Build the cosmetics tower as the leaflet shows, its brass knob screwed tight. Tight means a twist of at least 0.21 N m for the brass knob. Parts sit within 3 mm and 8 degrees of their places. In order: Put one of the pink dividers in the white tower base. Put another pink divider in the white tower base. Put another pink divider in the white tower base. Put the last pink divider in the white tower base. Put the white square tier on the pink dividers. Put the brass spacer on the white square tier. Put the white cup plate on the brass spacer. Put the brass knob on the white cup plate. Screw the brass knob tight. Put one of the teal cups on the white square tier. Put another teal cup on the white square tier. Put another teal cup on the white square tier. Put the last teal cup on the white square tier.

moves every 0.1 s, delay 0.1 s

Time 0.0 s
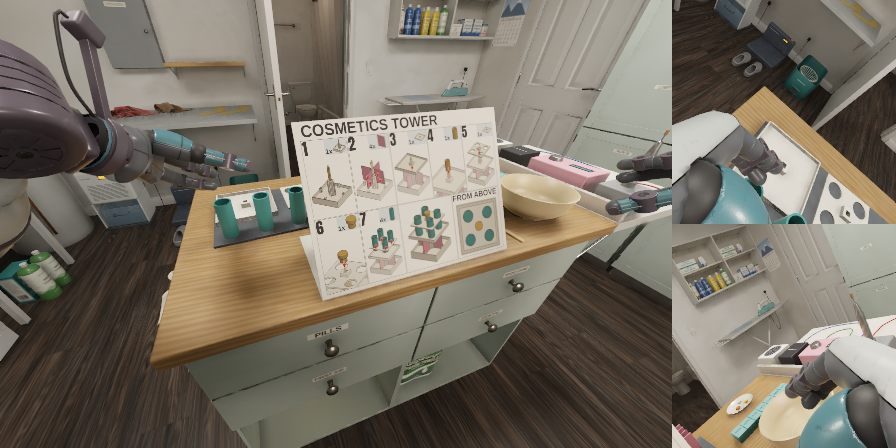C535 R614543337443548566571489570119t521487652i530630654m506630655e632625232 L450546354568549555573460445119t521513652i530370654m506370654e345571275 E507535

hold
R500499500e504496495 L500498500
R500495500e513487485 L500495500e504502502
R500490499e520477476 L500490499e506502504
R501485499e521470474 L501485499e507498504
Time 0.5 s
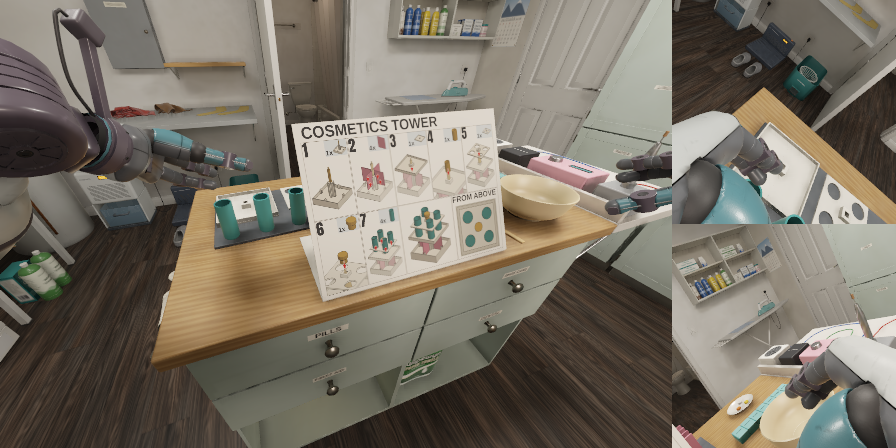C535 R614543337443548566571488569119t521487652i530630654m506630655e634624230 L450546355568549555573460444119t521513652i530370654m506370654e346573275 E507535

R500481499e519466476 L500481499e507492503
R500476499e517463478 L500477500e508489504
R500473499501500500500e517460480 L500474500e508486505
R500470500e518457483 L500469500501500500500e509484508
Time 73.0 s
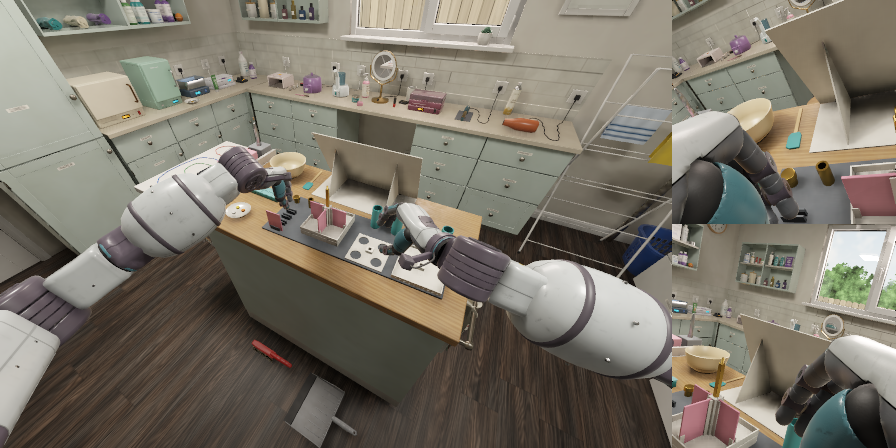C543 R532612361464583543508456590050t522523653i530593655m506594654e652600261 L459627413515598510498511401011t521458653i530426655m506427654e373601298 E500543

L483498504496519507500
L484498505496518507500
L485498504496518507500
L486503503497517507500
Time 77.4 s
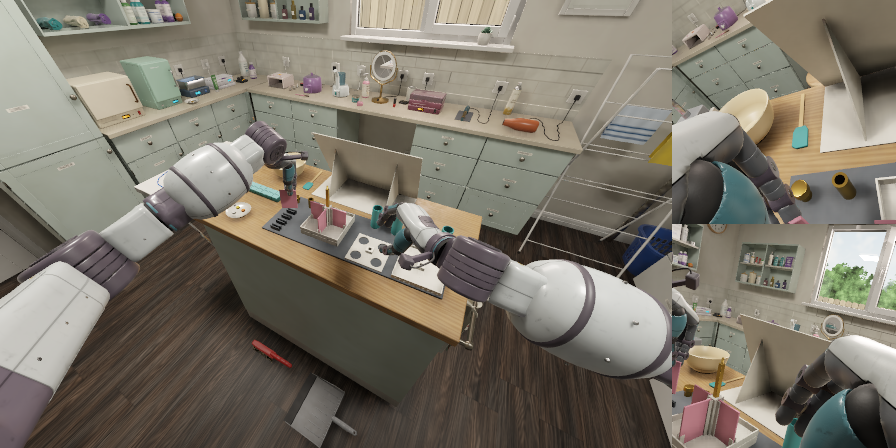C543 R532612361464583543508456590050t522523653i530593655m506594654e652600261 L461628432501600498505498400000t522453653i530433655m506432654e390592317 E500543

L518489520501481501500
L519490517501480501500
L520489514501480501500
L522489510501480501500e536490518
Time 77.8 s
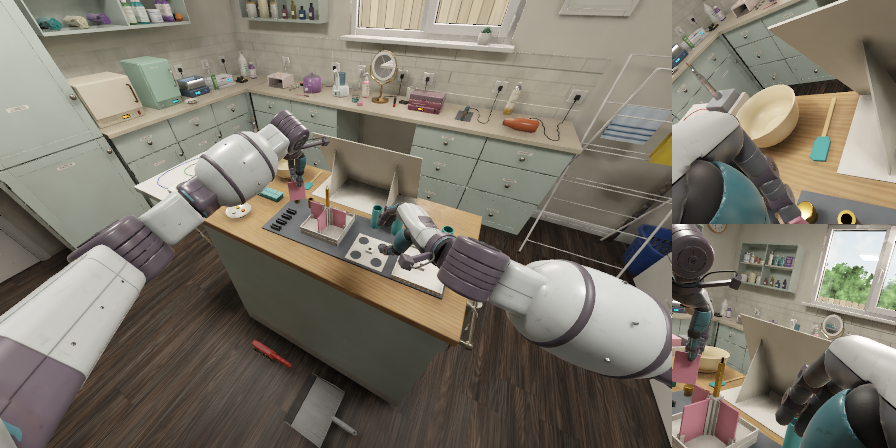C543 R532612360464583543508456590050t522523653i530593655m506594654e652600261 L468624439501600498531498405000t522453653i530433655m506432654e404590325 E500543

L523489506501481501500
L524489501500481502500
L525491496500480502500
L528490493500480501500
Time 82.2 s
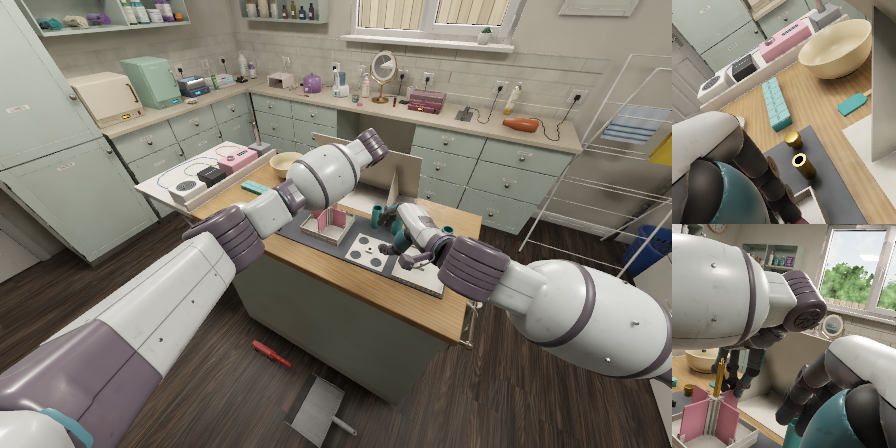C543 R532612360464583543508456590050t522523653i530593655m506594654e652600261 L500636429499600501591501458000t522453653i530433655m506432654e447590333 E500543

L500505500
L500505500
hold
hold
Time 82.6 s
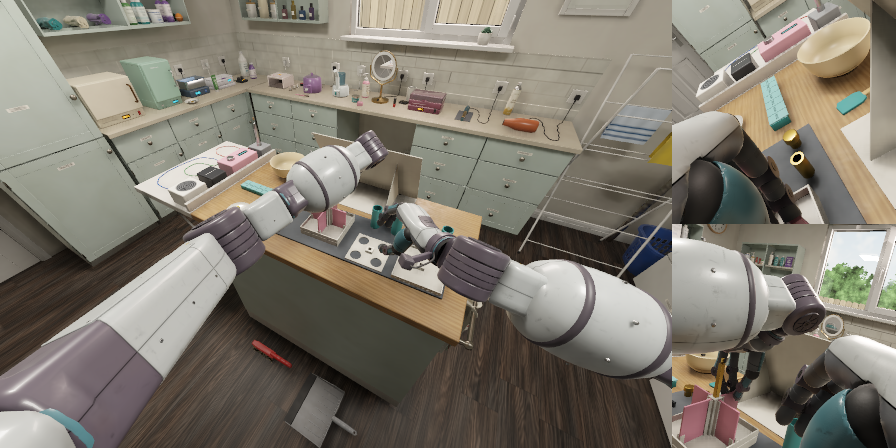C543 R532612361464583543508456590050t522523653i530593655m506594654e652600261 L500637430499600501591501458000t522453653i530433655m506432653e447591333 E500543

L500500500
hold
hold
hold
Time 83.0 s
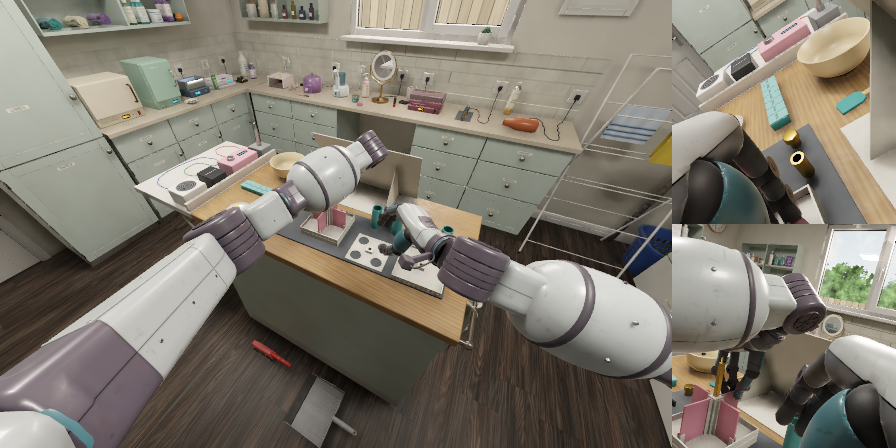C543 R532613360464583543508456590050t522523653i530594655m506594654e652600261 L500637429499600501591501458000t522453653i530433655m506432653e447591333 E500543

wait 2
Rt500499500i500502500m500499500
Rt499491502i498510502m500489496
Rt500480502i496519502m501470475
Rt500470500i493529499m502463451
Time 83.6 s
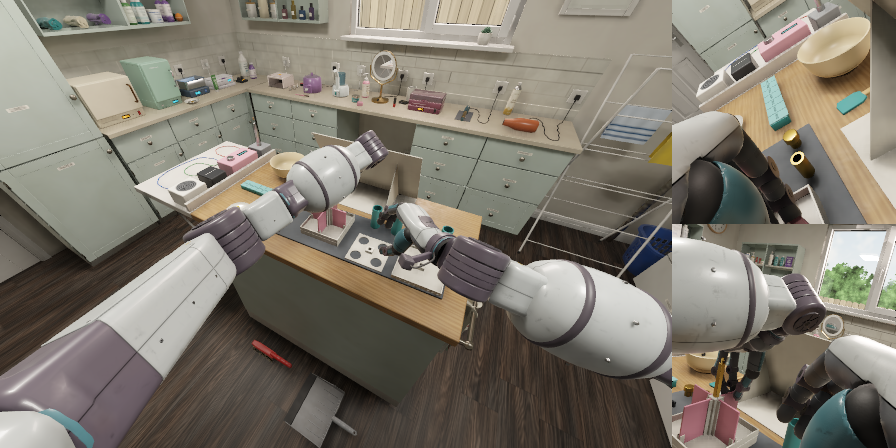C543 R532612360464583543508456590055t521517654i529601656m506586651e652600261 L500637429499600501591501458000t522453653i530433655m506432654e447591333 E500543

Rt501477498i494525496m502475451
Rt500484497m501492472
Rt500492498m501498489
Rm501500494
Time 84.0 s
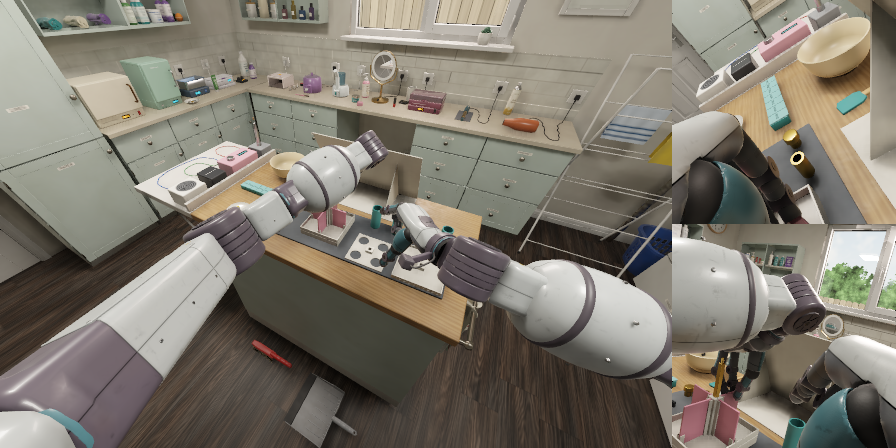C543 R532612360464583543508456590081t521489653i522627654m508554599e652600261 L500637429499600501591501458000t522453653i530433655m506432654e447591333 E500543

Rm500501495
R502501501499501501500t500504501i499496501 Lt501495499i499504499m500502500
R507503502498502501500t500508501i499493501 Lt499500500i500501500m500501500
R515511505496504503500t500511501i500491501 Lt500501500i500499500m500499500
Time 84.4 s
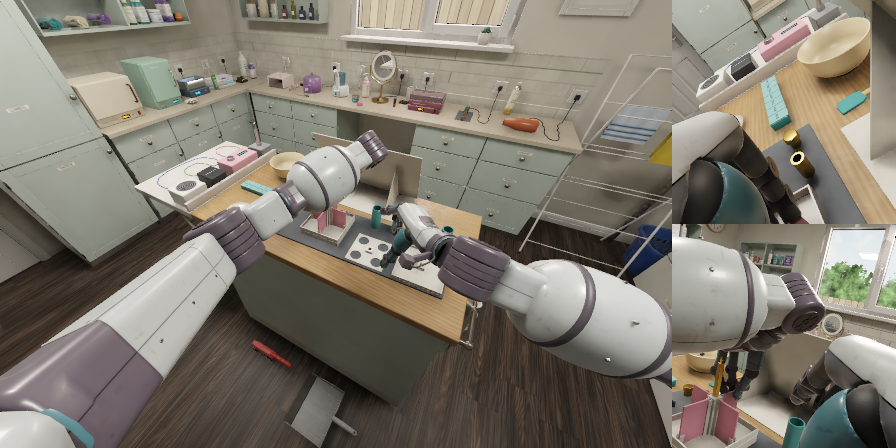C543 R533613361463583543509457590080t521489652i521624654m508555593e653600261 L500637429499600501591501458000t522453653i530433655m506432654e447591333 E500543

R524521508494507505500t500511500i500492499 L500500500
R531530510492509507500t500511500i500495498 Lt500500499i500499500m500498500
R535535511491510507500t500510500 L500499500t500501500i500498500m500498500
R536537511490510507500t500510500i500496499e509492484 L500494500t500503500i500497500m500497500
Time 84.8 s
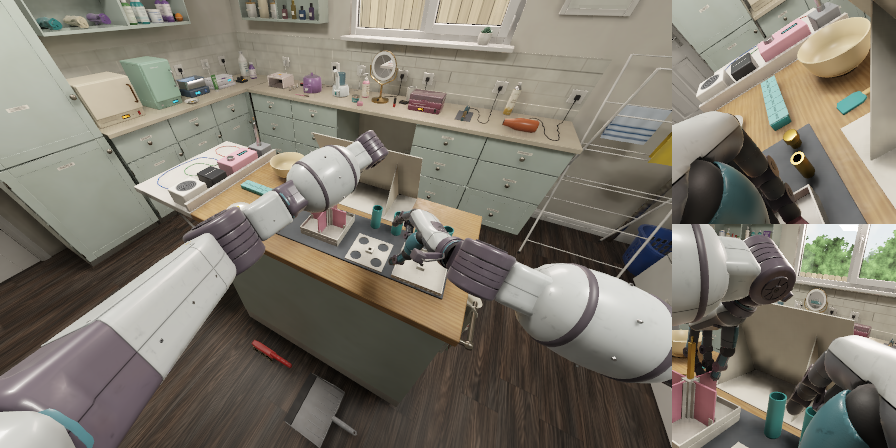C543 R543622364461584539520466592059t522503653i521612655m508555593e655598256 L500637429499600501591501458003t522455653i530432655m506430654e447591333 E500543

R536537511490511507500t500510497i500494500e508492486 L500487500m500498500
R537536511490511507500t501511490i500491496e507493488 L498478501500502500500i500496500m500498500
R536537511490511508500t502511483i501490490e505497489 L494472501501504499500
R535537510491511507500t502508483i502490485e504498491 L487475503502508498500
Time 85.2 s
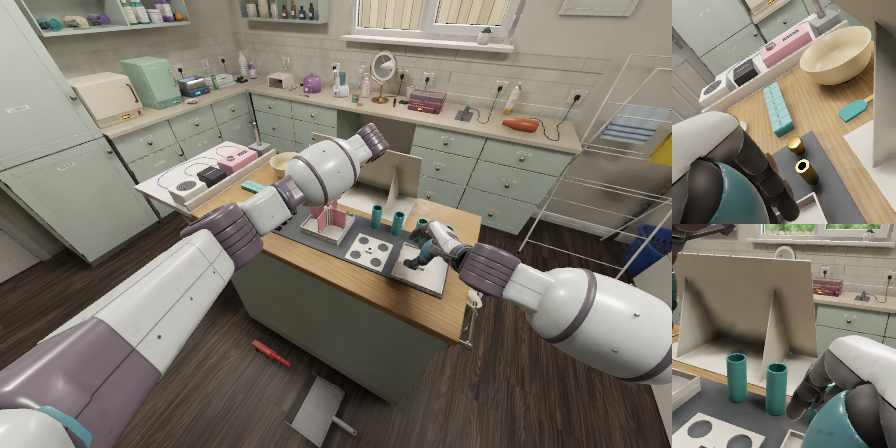C543 R557637368457584533536483592040t522518647i522602652m508555593e658595250 L499631430499600501590501456009t521457653i530428655m506428654e446589334 E500543

R532532510492510506500t501507490i502491485 L480481506504513497500m500499501
R524528507493507504500t500507496i502491491 L474491507504517496500
R513523505496504502500t500505499i501496496 L471496506504519496500
R505514502499502501500t500501499i500497499 L471494507505519496500
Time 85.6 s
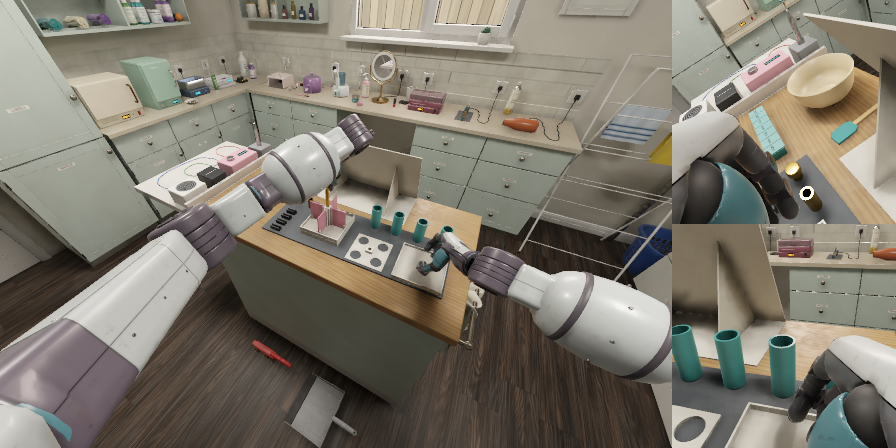C543 R569650371454584529548496588024t524528633i525590635m508555593e659595247 L491624432504600506580500440011t522457653i530427655m506426655e432589333 E500543

R501506500500501500500t500499500i500498500 L472494507506519495500
R500502500t500501500i500498500 L473495507505519495500e451503484
Rm500500499 L472495507505519495500e452501483
Rt501505499i501495499m500500497 L472494508505519496500
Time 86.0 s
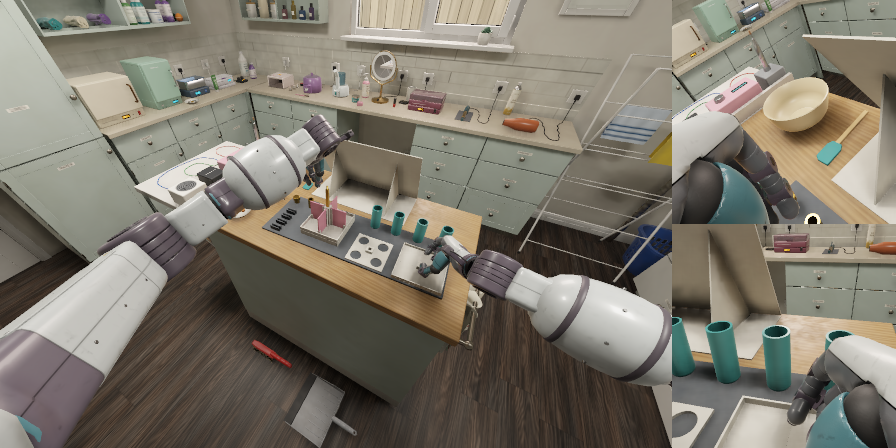C543 R569652372454584529549496587022t524528633i525587635m508555593e659596247 L481622435512599511562502421011t522457653i530426655m506426655e413591328 E500543

Rt501500500i500499500m501500500 L472495507506519495500
Rt500500501m500500501 L472495507506519495500
Rt500499501 L471494507505519495500
Ri500501500 L471494508505519495500
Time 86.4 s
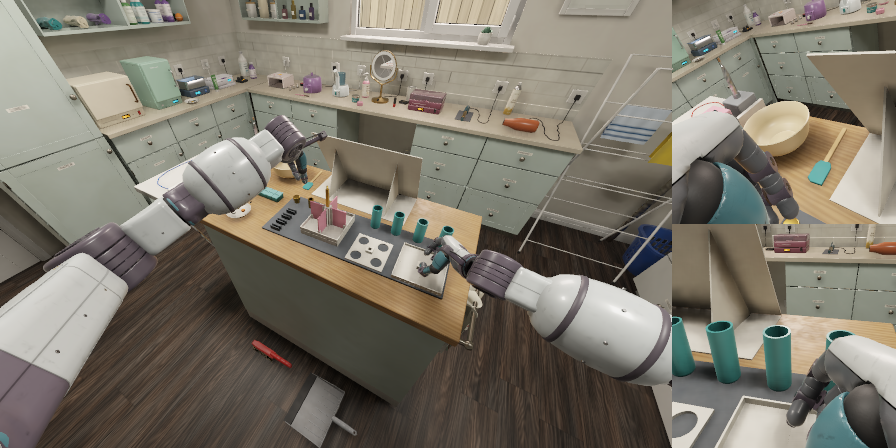C543 R569652372454584529549496587020t524530633i525586635m509555593e659596247 L470619438520597515539506408011t522457653i530426655m506426655e397591321 E500543

L472495508506519495500
L472495507506519495500e470495482
L472494505506519495500
L472493503505519495500
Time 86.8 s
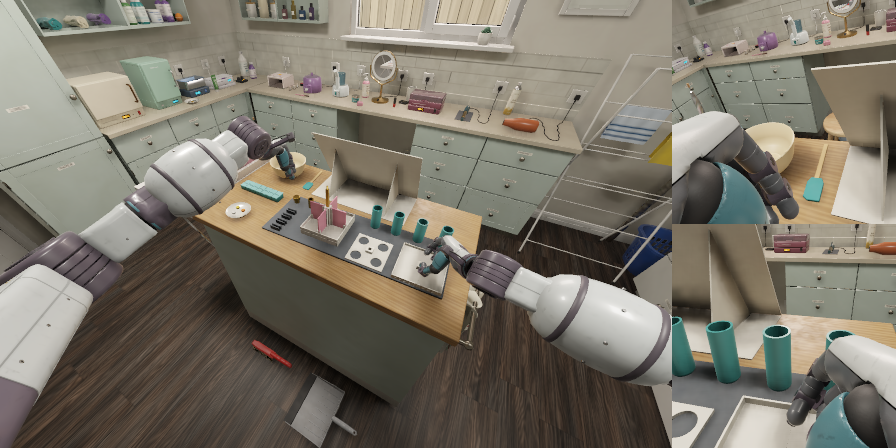C543 R569652372454584529549496587020t524530634i525586635m508555593e659596247 L459617441529594515514511402011t522457653i530426655m506426655e384590314 E500543

L473496499505519495500
L473495496505519495500
L473495492505519495500
L474494489505518495500
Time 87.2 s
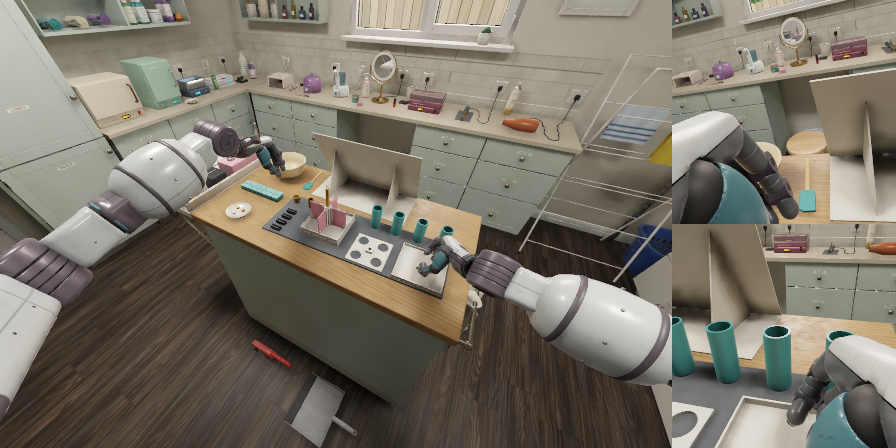C543 R569652372454584529549496587020t524530634i525586635m508555593e659596247 L449614440538592512489518402011t522457653i530426655m506426655e375588308 E500543

L476495485505518495500
L476494483506519495500
L477495481505519495500
L477495480505519495500
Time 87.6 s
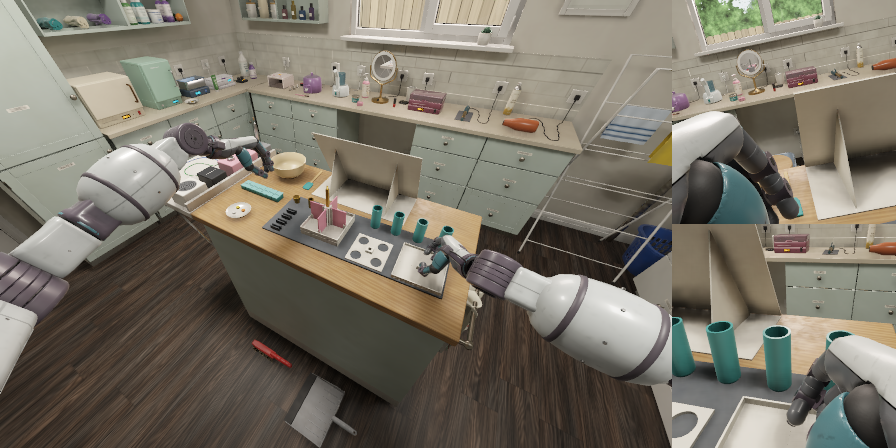C543 R569652372454584529549496587020t524530634i525586635m508555593e659596247 L440611434546588509466527410011t522457653i530426655m506426655e369589302 E500543

L478495479504519495500
L478495479504520495500
L478495480504520496500
L479496480505519496500
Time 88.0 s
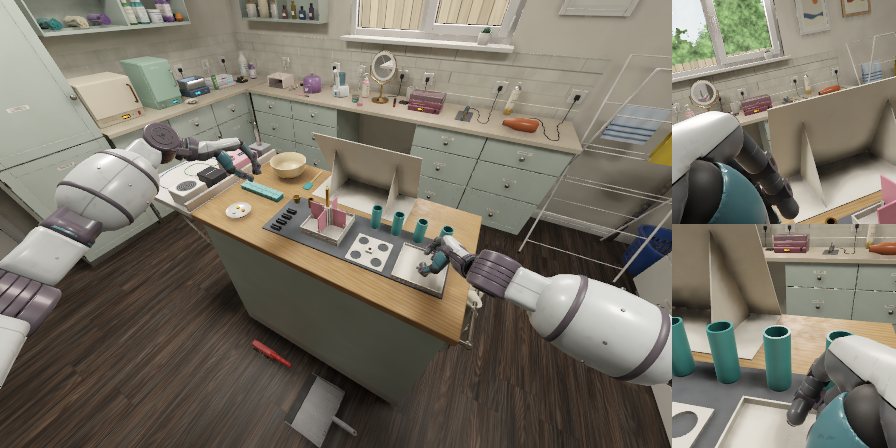C543 R569652372454584529549496587020t524530634i525586635m508555593e659596247 L431608425553585502446536424011t522457653i530426655m506426655e367592298 E500543

L480498481504518496500e501500502
L484505485502514497500e502500503
L491512492501509498500e504502504
L498515497
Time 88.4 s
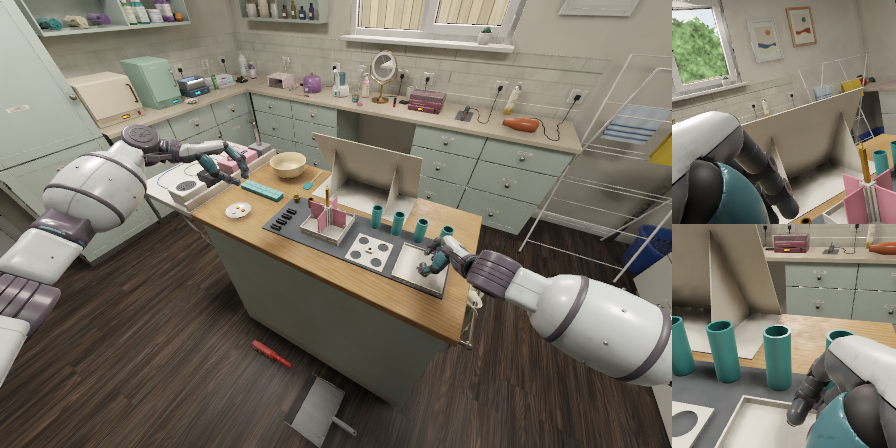C543 R569652371454584529549496587020t524530634i525586635m508555593e659596247 L424608418556583496433543439011t522457653i530426655m506426655e367592298 E500543

L500510499
hold
hold
hold
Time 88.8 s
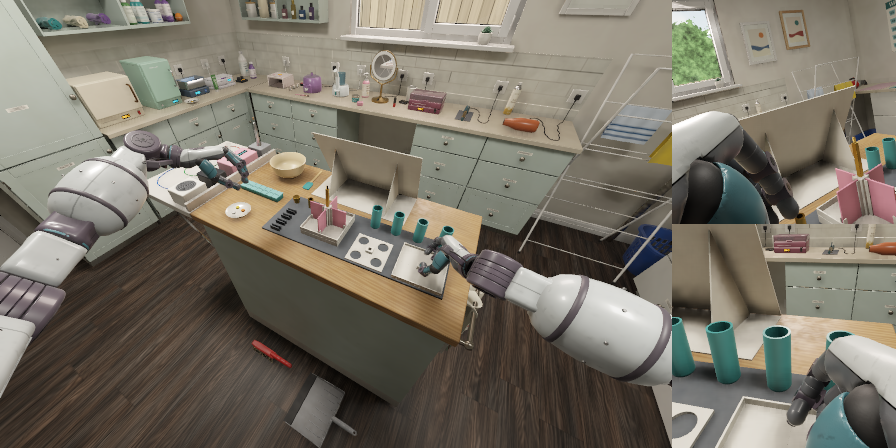C543 R569652372454584529549496587020t524530634i525586635m508555593e659596247 L424611417557582495432543441011t522457653i530426655m506426655e368593298 E500543

hold
hold
R500506500
R499512499
R499516499
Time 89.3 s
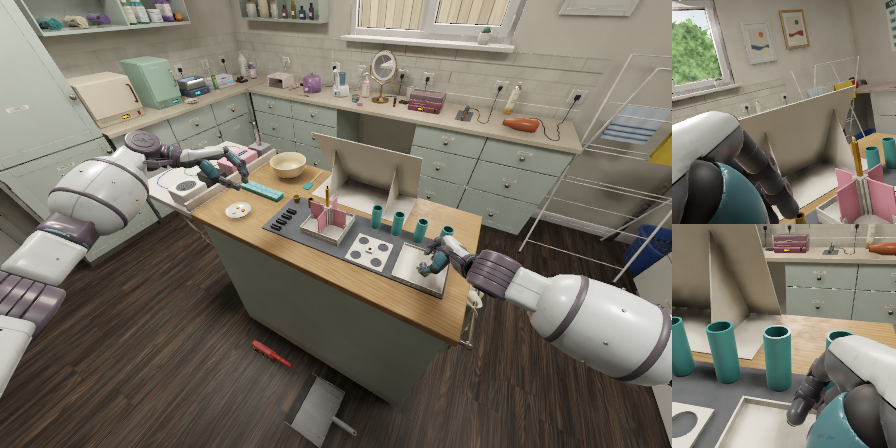C543 R569652372454584529549496587020t524530634i525586635m508555593e659597247 L424611417556582495432543441011t522457653i530426655m506426655e368593298 E500543

R499514499
R500511500
R500509500
R500507500
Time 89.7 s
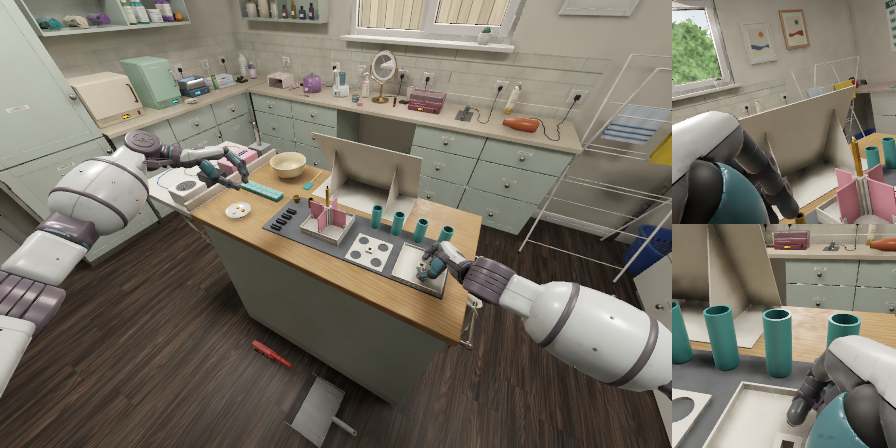C543 R569658371454584529549496587020t524530634i525586635m508555593e657600246 L424611417556582495432543441011t522457653i530426655m506426655e368593298 E500543

R500505500
hold
Rt499499500
hold
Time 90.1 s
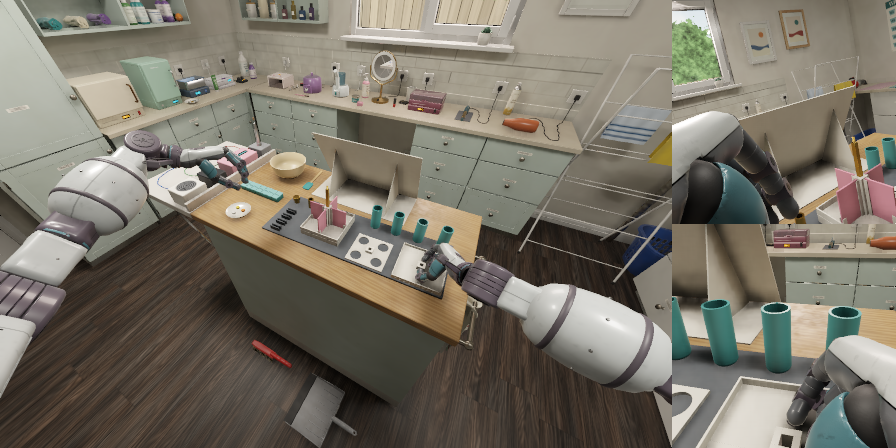C543 R569660371454584529549496587020t525530633i525586635m508555593e657600246 L424611417556582495432543441011t522457653i530426655m506426655e368593298 E500543

hold
Rt498499501
Rt499503501i500497500
R500502500t499506500i501493500
Rt499510500i501490500
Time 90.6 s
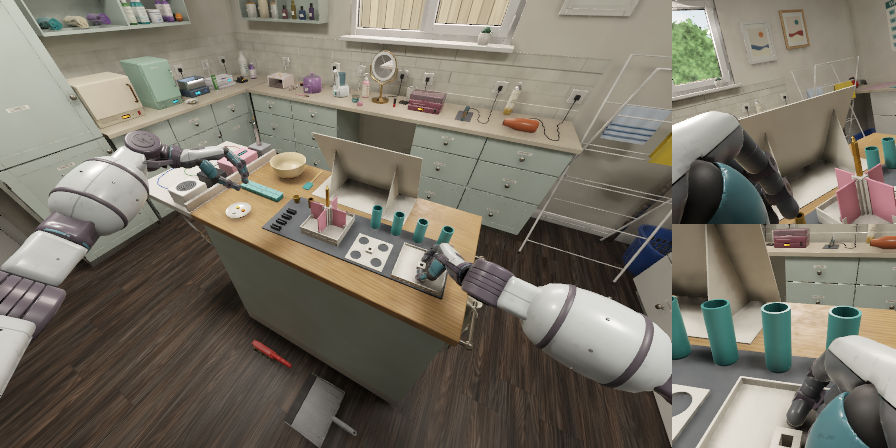C543 R569660371454584529549497587018t525531633i525585635m508555593e657600246 L424611417557582495432543441011t522457653i530426655m506426655e368593298 E500543

Rt499510500i501489500
Ri501495500
Rt499495500i500499499
Rt499498498i501497497m500500497
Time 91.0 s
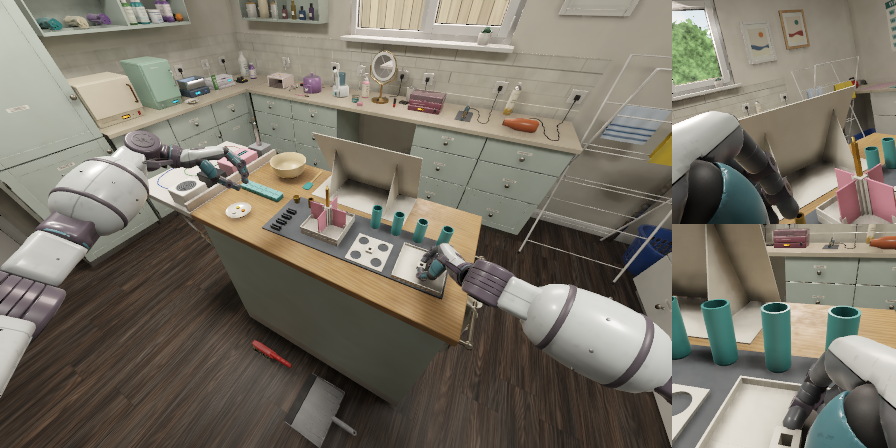C543 R569660371454584529549497587008t525538634i526578636m508555593e657600246 L424611417557582495432543441011t522457653i530426655m506426655e368593298 E500543

R500502501500499500500t499501498i501494497m500499496
hold
Rt499505499i501494498m500500496
Rt499505499i501493498m501500496
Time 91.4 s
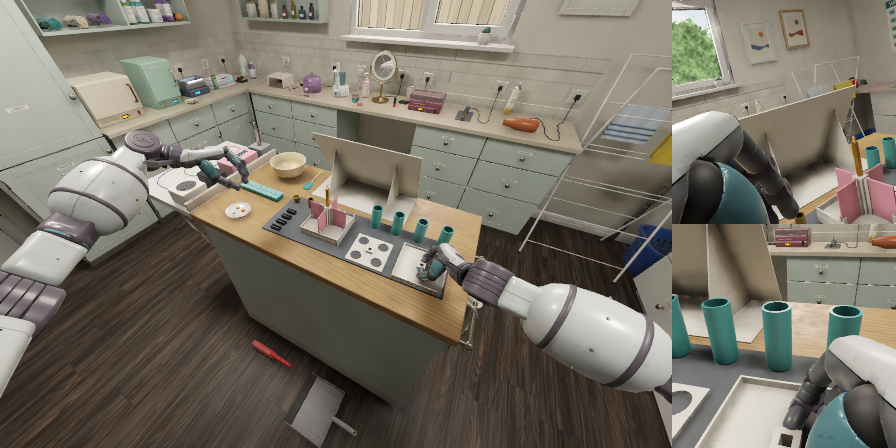C543 R569660371454584529548497588008t526536632i527576635m508554589e657600246 L424611417556582495432543441011t522457653i530426655m506426655e368593298 E500543

R499500500t499505499m501500496
R499499500m500500496
R499498500m500500496
R498493501
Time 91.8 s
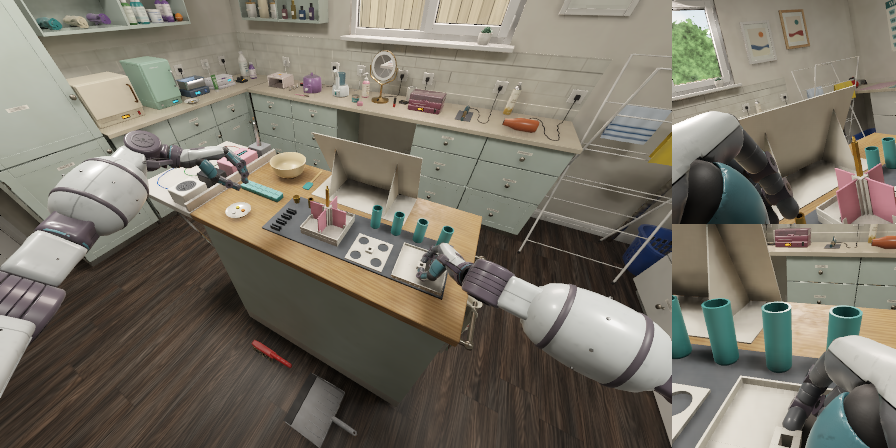C543 R569660371454584529548497588008t525537633i526576635m509554584e657600246 L424611417556582495432543441011t522457653i530426655m506426655e368593298 E500543

R496486503i501494498m500500496
R488478508t501504499i501495498m500501497
R477474515t501501499i501497498e489507523
R466470522t501502499i501496498m500501500e482514533
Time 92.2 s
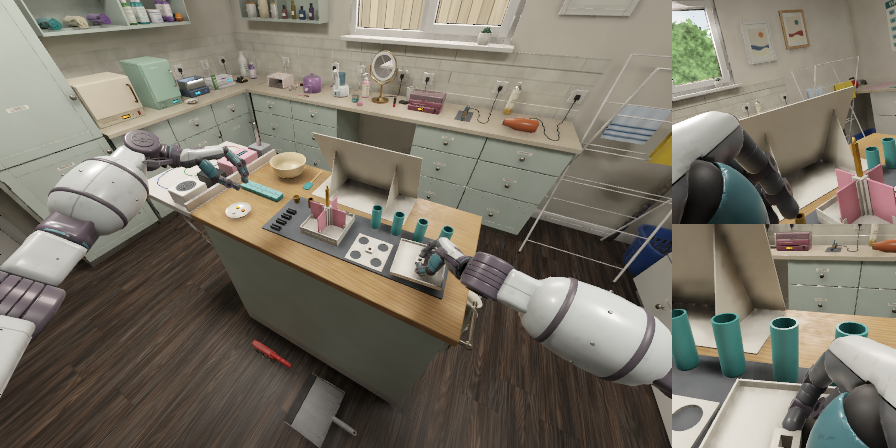C543 R566654373453584529548496588008t524536633i526576636m509555579e656600248 L423611417556582495432543441011t522457653i530426655m506426655e368593298 E500543

R461468526t501503499i501495498e476517539
R460469526t500504499m500501500e473518541
R460467527t500505498i500494497e471516543
R461467526i501493497m500500499e469513544
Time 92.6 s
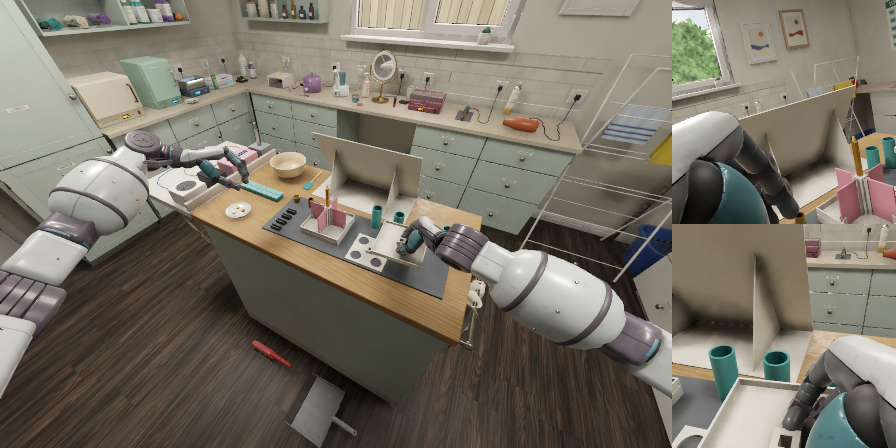C543 R551641383454584529548497588009t525536633i527576636m509556579e648606262 L424611417556582495432543441011t522457653i530426655m506426655e368593298 E500543

R460466526t501506498e467510544
R460466526e465506544
R460467526e464503544
R460468526e463501544
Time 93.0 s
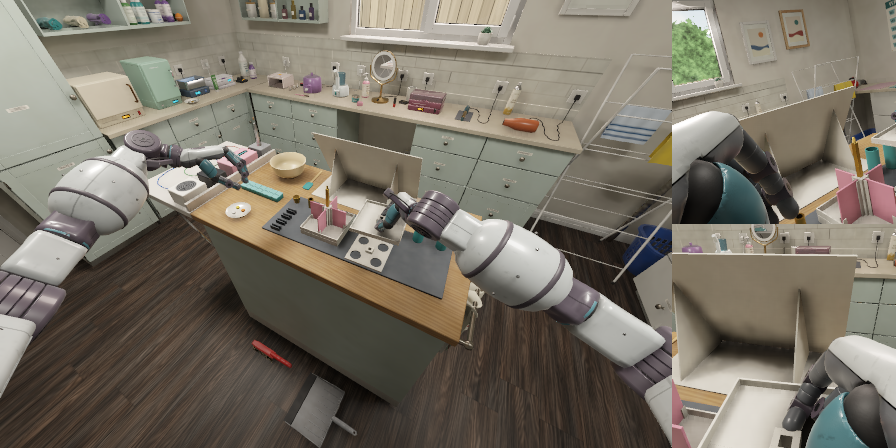C543 R535628394454584529548497588009t525536633i527576636m509556579e635611280 L424611417556582495432543441011t522457653i530426655m506426655e368593298 E500543

R460468526e462498543 L500501500
R460467526e461495542
R460466526e460492541
R460467525e460489539
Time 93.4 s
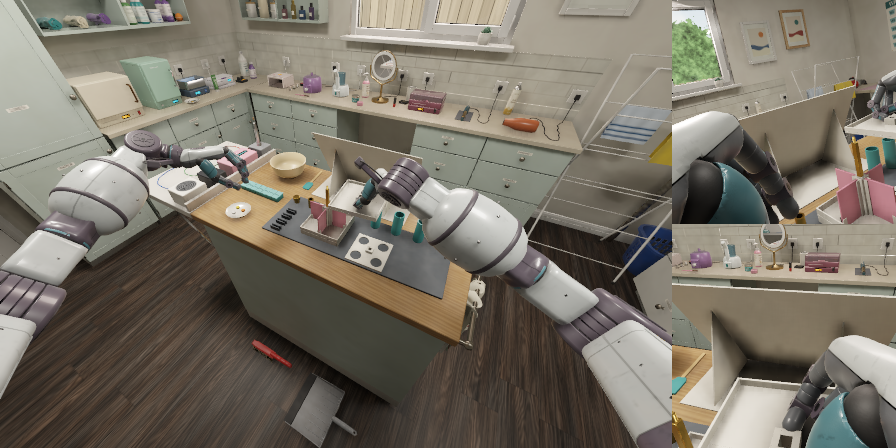C543 R519615405453584528548497588009t525536633i527576636m509556578e620610297 L424611417556582495432543441011t522457653i530426655m506426655e368593298 E500543

R460467526e459487538
R460469527e458485535
R459474527e457485533
R466490522e466492522
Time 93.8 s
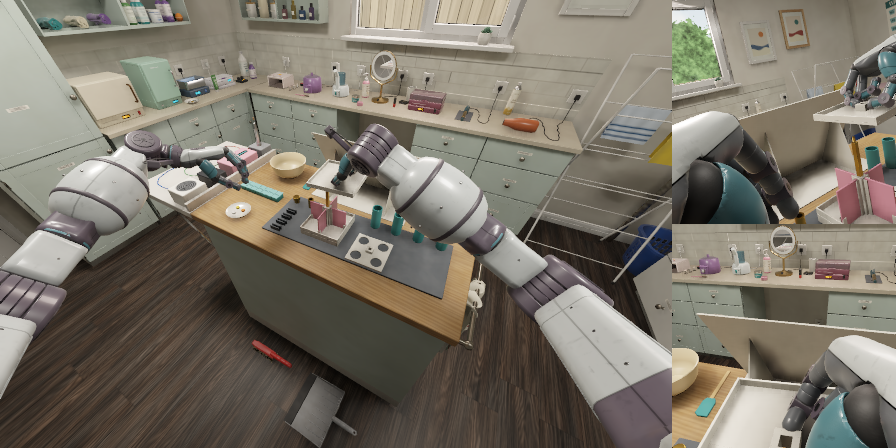C543 R502603416453584528548497588009t525536633i527576636m509556578e604605313 L424612417556582495432543441011t522457653i530426655m506426655e368593298 E500543

R480515512e482505506
R494532504e495514494
R501529500e501514491
R502516500e502508493
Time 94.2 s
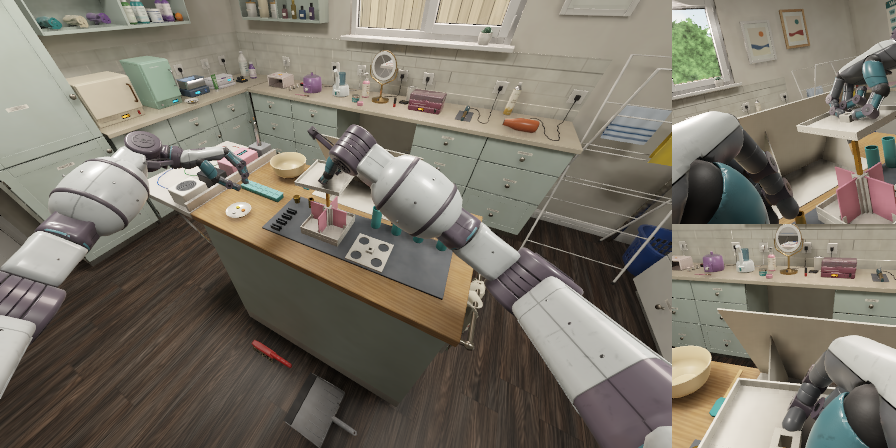C543 R495608420454584528548497588009t525536633i527576636m509556578e595605317 L424612417557582495432543441011t522457653i530426655m506426655e368593298 E500543

hold
hold
hold
R500500500
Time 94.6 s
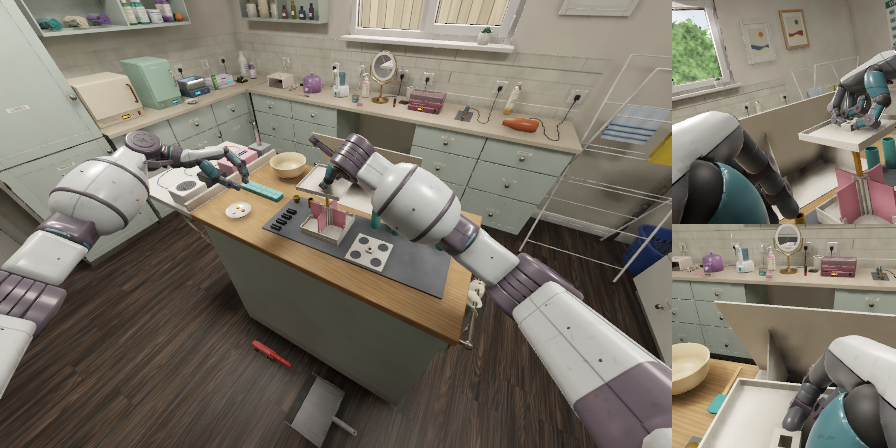C543 R495611420454584529548497588009t525536633i527576636m509556578e595607316 L424611417556582495432543441011t522457653i530426655m506426655e368593298 E500543

hold
R500501498500501501500
R499502497500502502500
R498504497500503502500
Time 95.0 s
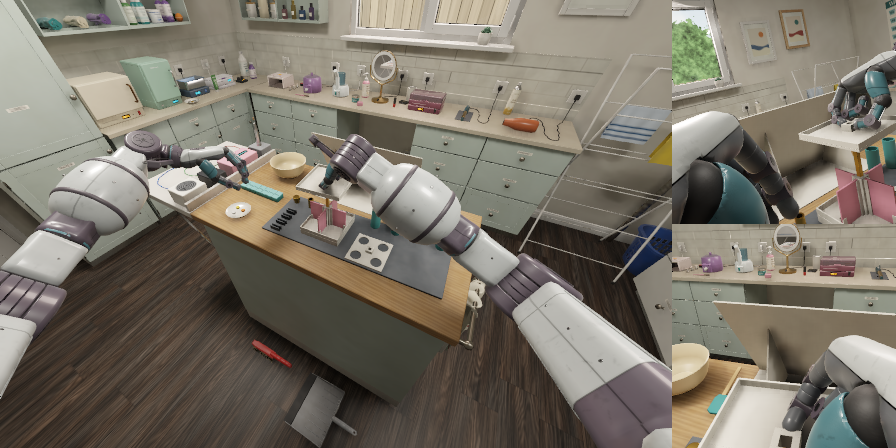C543 R495611420453583529549497587009t525536633i527576636m509556578e595607316 L424611417556582495432543441011t522457653i530426655m506426655e368593298 E500543

R499504498499502502500
R499505499
R500505499
R500506499
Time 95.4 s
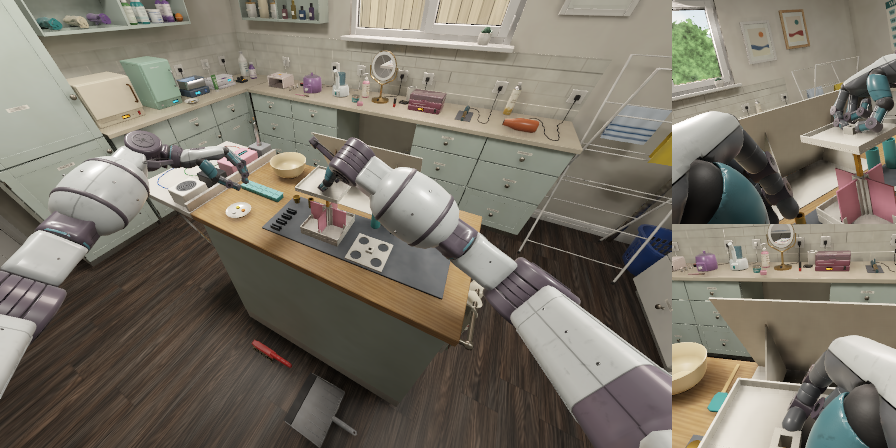C543 R495613419452583529551499586009t525536633i527576636m509556578e594609315 L424611417556582495432543441011t522457653i530426655m506426655e368593298 E500543

R500506500
R500506500t502506498
R500506500
R500505500
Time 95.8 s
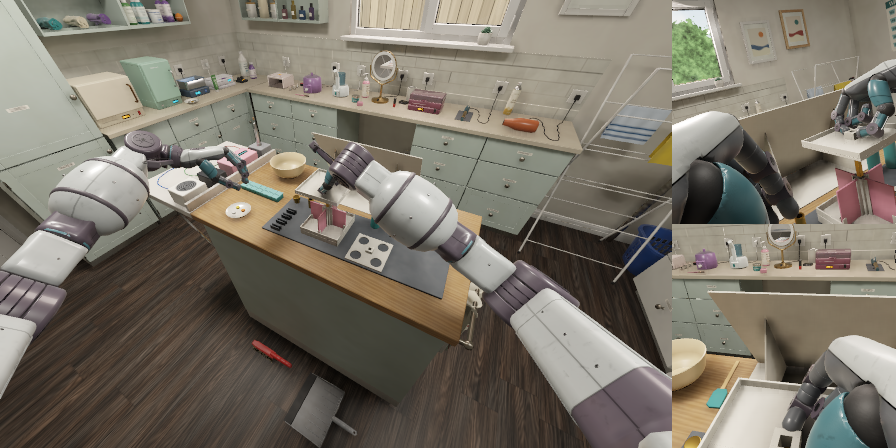C543 R494616419452583529551499586009t525536633i527576636m509556578e594610314 L424611417556582495432543441011t522457653i530426655m506426655e368593298 E500543

R501505500
R500505500
R500506500
hold
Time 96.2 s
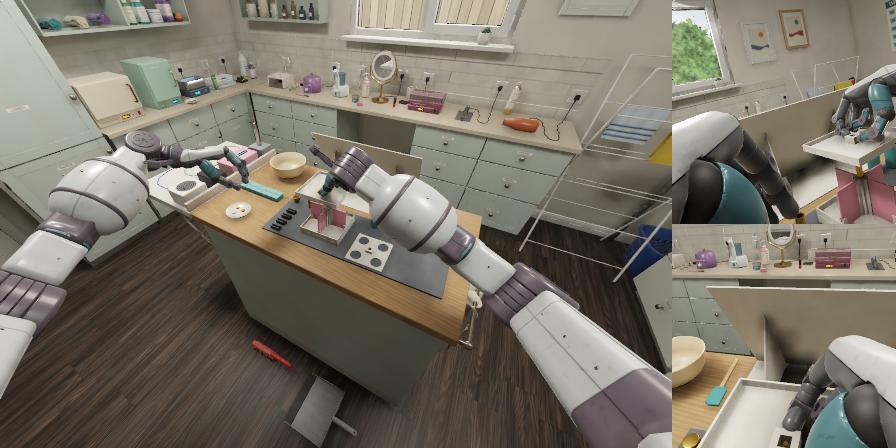C543 R495618419452583529551499586009t526536633i527576636m509556578e594611313 L424611417556582495432543441011t522457653i530426655m506426655e368593298 E500543

hold
hold
R500509499e502502498
R500519499e502506495
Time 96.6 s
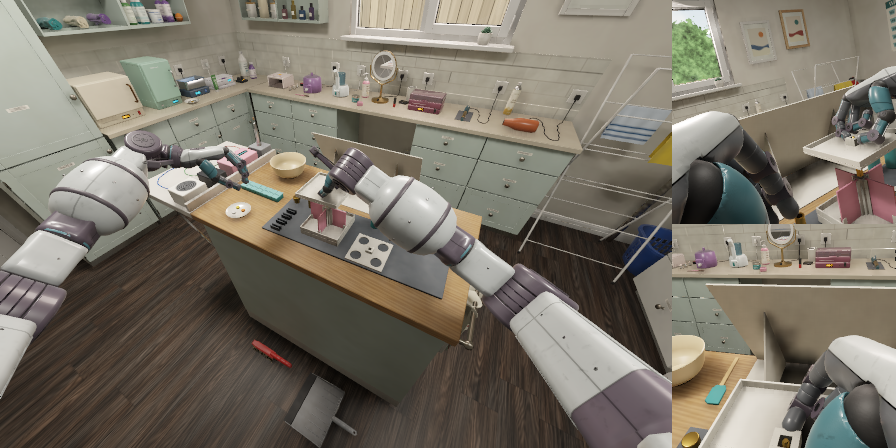C543 R494618419452583529551499586009t526536633i527576636m509556578e594612313 L424611417556582495432543441011t522457653i530426655m506426655e368593298 E500543

R500528500500501500500e501510492
R500529500e500511491
R500527500
R500523499
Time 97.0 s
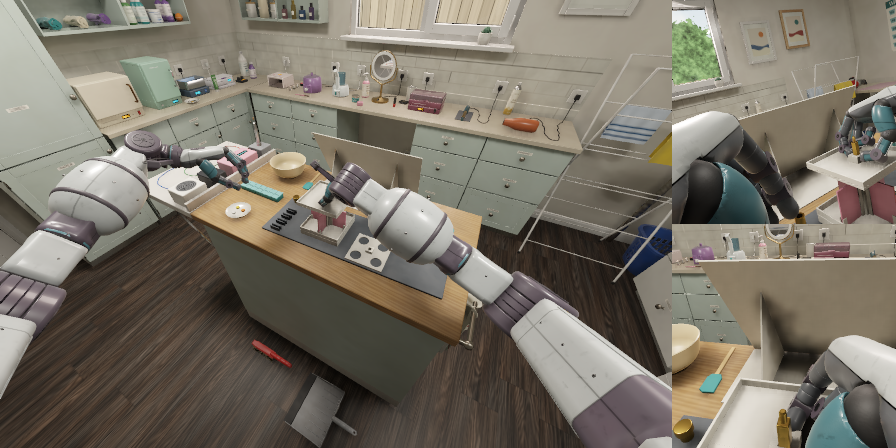C543 R495629419452583530551499586009t526536633i527576636m509556578e594615310 L424611417556582495432543441011t522457653i530426655m506426655e368593298 E500543

R499515500
R500509500
R500505500
hold
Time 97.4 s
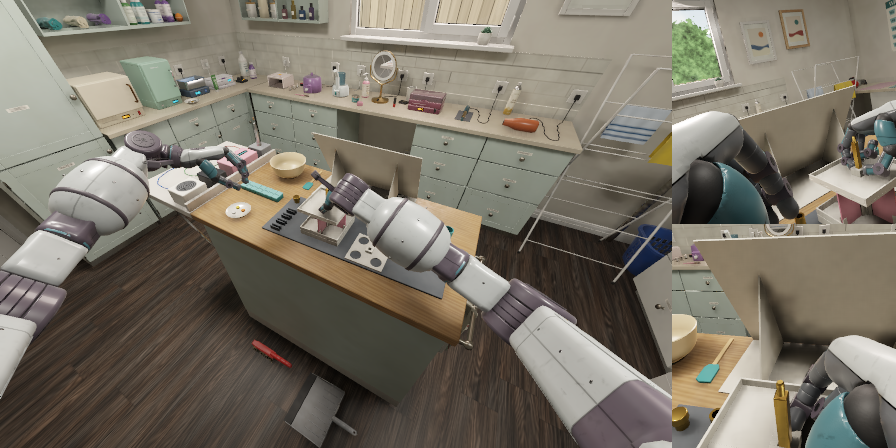C543 R495635419452583530551499586009t526536633i527576635m509556578e594618308 L424611417556582495432543441011t522457653i530426655m506426655e368593298 E500543

hold
Lt500502501i500497501m500500499
Lt499513503i498483503m500509491
Lt500530504i496464503m501521470
Lt500546499i495455498m502520451
